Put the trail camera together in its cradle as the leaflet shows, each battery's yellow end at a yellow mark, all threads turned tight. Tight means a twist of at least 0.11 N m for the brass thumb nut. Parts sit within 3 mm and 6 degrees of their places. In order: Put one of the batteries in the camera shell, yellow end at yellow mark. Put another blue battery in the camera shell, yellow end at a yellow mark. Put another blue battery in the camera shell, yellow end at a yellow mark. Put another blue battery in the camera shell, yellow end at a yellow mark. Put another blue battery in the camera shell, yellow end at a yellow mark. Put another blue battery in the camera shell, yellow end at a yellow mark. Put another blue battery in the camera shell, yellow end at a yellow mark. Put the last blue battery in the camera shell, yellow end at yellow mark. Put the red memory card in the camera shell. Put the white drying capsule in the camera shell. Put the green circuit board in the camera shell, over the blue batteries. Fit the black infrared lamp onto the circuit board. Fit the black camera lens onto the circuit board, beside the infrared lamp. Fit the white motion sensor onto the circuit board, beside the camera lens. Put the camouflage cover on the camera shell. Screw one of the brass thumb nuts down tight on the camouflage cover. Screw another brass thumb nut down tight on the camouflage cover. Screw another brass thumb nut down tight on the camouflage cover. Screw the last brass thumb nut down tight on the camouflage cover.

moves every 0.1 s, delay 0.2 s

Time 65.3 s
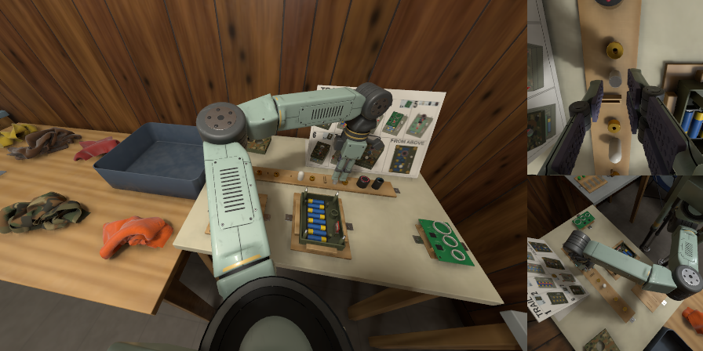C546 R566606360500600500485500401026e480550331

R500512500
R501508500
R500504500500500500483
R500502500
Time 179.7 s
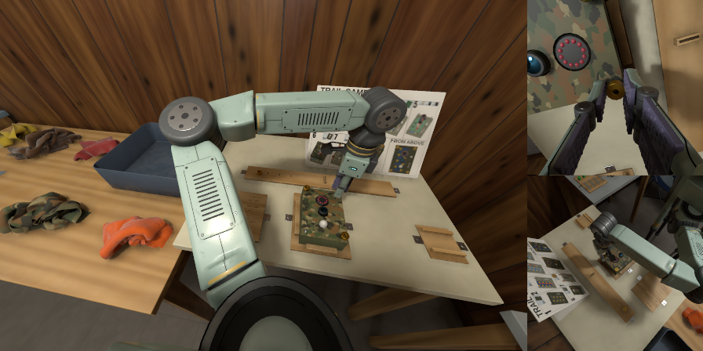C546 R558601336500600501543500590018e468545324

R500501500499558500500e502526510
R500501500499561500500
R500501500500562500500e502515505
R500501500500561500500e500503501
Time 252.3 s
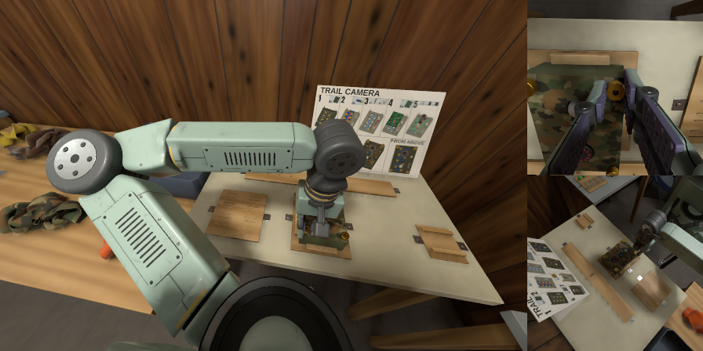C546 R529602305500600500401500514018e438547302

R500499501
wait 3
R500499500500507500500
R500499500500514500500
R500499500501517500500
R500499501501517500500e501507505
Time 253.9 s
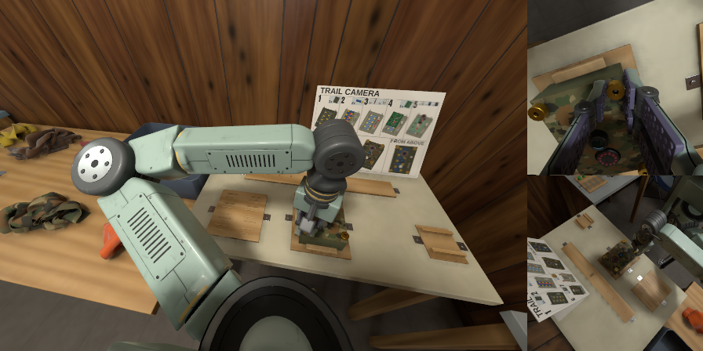C546 R529602306500600500412500548018e439553306

hold
hold
R500500500500501500500
hold
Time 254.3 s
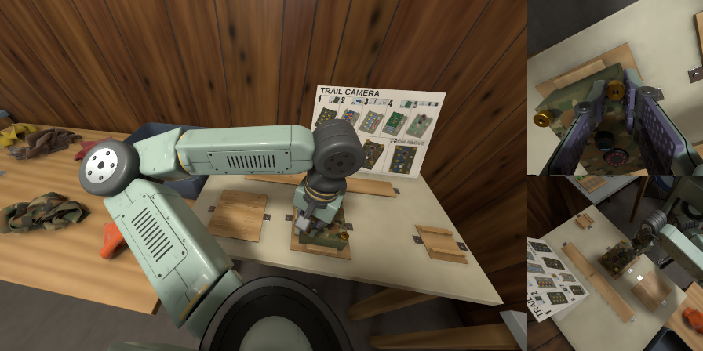C546 R529602306500600500417500556018e439556307

hold
R500500500500500500510
R500500500500500500509
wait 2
R500498500
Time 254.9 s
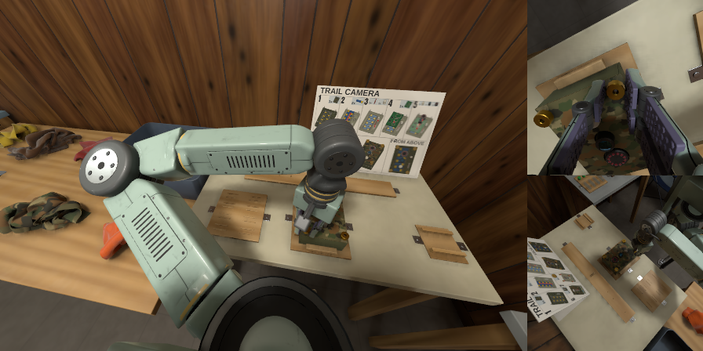C546 R529602306500600500417500556025e439556307

R500489500
R500477498500500500518
R498461491
R497452482e503474490
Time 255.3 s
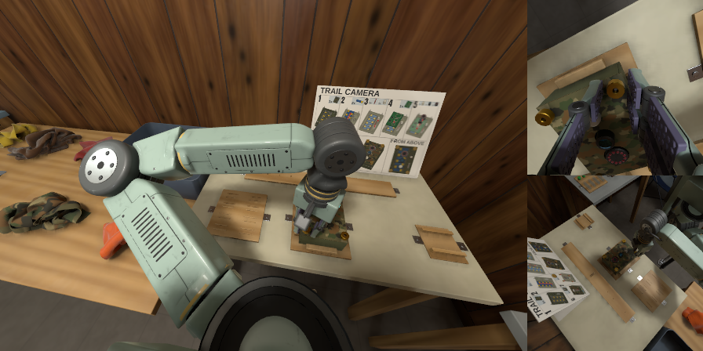C546 R529600306500600500417500556027e440555307

R496458478
R496471477
R497485484
R498493491
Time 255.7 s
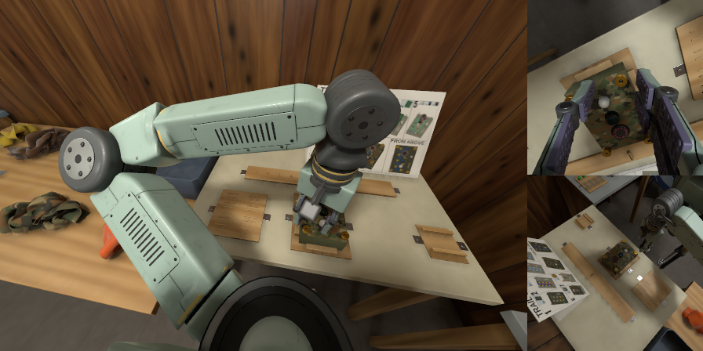C546 R528582299501600501417500556045e441546303

R500497495
R500499498
hold
hold
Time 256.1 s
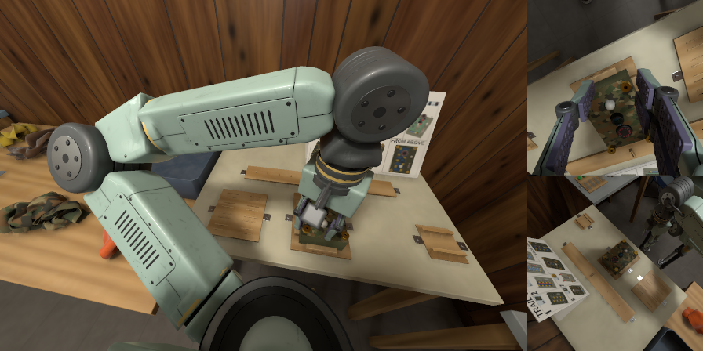C546 R527578294501600500417500556045e441543302

hold
hold
hold
hold
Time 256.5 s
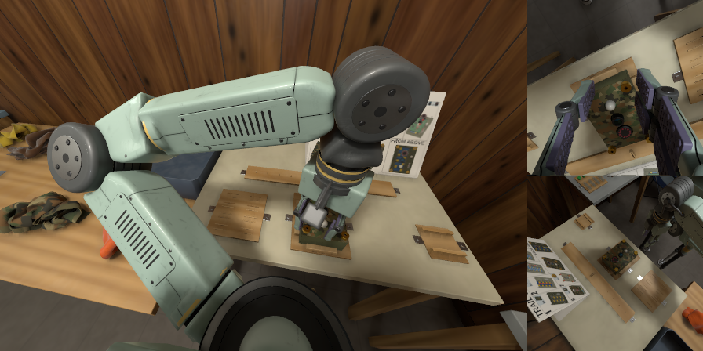C546 R527578294500600500417500556045e441543302

hold
hold
hold
hold
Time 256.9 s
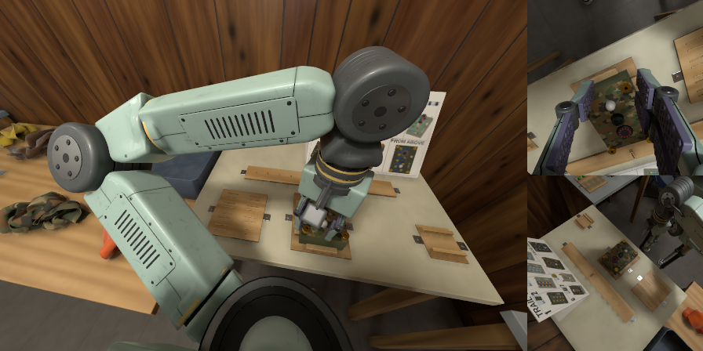C546 R527578294500600500417501556045e441543302

done
